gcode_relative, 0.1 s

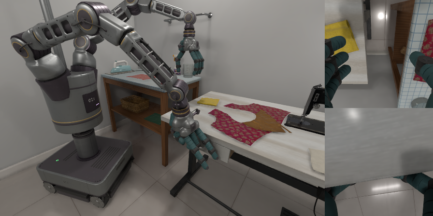R 884 -159 -6, 12 21 -97, 79 -61 -4, 20, tips 0 -26 208, 37 164 206, 0 23 211, -37 164 206. L 820 334 335, 0 0 -100, -89 45 0, 139, tips 0 86 232, 37 -82 235, 0 -82 235, -37 -82 235. Camera 943 -834 514, -25 88 -39, 96 27 -2

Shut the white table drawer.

T1 G91 G1 X0.5 Y1.6 Z0.4 A-0.2 B0.0 C0.3 S19.6
T2 G91 G1 X-0.3 Y1.9 Z-0.1 A0.0 B0.0 C0.0 S139.6
